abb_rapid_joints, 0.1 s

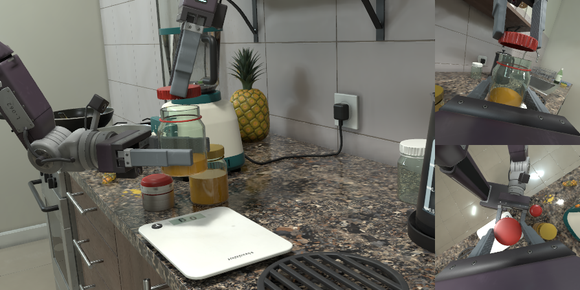R joints 39 33 92 8 72 -158, 345 -374 246, -13 28 -95, 90 43 0, 67. L joints -49 89 66 138 71 16, 342 -393 141, 2 -100 0, -100 -2 0, 75. Torso joints 831. Camera -389 -684 327, 92 32 -22, 31 -95 -6
T_ROB_R: MoveAbsJ [38.9,32.6,91.9,8.1,71.7,-158.0], vmax, fine, tool0;
T_ROB_R: g_MoveTo 66.9;
T_ROB_L: MoveAbsJ [-49.1,89.3,66.3,137.9,71.5,16.2], vmax, fine, tool0;
T_ROB_L: g_MoveTo 74.8;
Set_torso [830.6];

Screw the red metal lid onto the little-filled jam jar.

T_ROB_R: MoveAbsJ [39.1,32.8,93.5,7.9,70.1,-159.3], vmax, fine, tool0;
T_ROB_R: g_MoveTo 57.1;
T_ROB_L: MoveAbsJ [-49.1,89.2,66.4,137.9,71.5,16.1], vmax, fine, tool0;
T_ROB_L: g_MoveTo 64.8;
